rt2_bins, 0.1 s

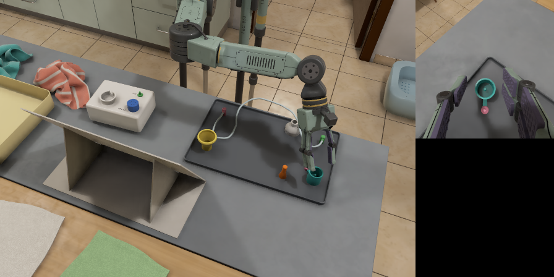R 675 570 95, 44 39 -81, 66 -75 0, 54. Camera 1402 551 938, -60 -26 -76, -41 91 2

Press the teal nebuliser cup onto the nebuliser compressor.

0 128 128 128 128 128 128 140
